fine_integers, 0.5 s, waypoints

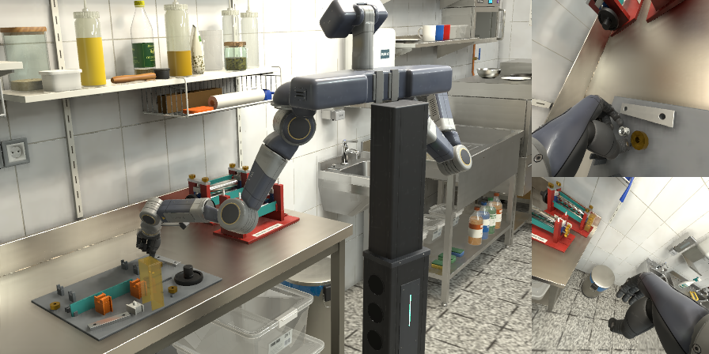R 281 -460 361, 0 0 -100, 100 0 0, 39, tips 15 20 125, 21 74 125, 4 75 126, -12 74 122, -28 76 109. L 507 498 23, 8 19 -98, -91 42 1, 14, tips 15 -26 125, 15 -67 125, 7 -43 74, -10 -40 66, -21 -39 60. Base. Camera -1162 1144 768, 80 -54 -26, -56 -83 -3
28138,-45971,36107,-22200,-22200,24,3947,1477,1967,12493,2092,7370,12510,366,7457,12562,-1240,7418,12207,-2776,7642,10938,50658,49798,2348,-16028,24977,1729,1403,1518,-2601,12458,1501,-6662,12503,654,-4346,7426,-991,-4028,6594,-2140,-3921,5969,0,0,0

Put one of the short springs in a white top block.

28152,-45964,36107,-22202,-22204,43,3967,1469,1969,12491,2089,7376,12508,363,7440,12557,-1242,7401,12203,-2783,7594,10939,50665,49804,2362,-16025,24977,1731,0,1527,-3648,12463,1602,-5618,12615,643,-4341,7360,-993,-4029,6600,-2111,-3925,5978,-2,-4,-3
